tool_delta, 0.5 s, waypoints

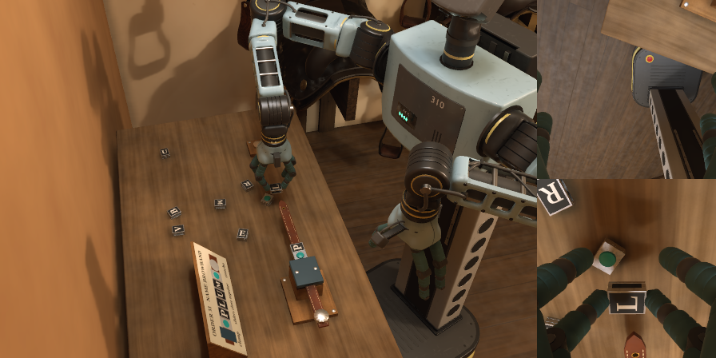R 0 1000 1025, 0 100 1, 99 0 16, 44, tips 19 -30 131, 19 30 131, -19 21 134, -19 -21 134. L 231 803 612, 0 100 0, -54 0 84, 112, tips 19 66 131, 19 -66 131, -19 -66 131, -19 66 131. Base. Camera 1071, -1 70 72, 100 1 0

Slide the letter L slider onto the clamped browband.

R483503500500498493499t500500500i500500500m500488497r500511497 L499500499 B500500500
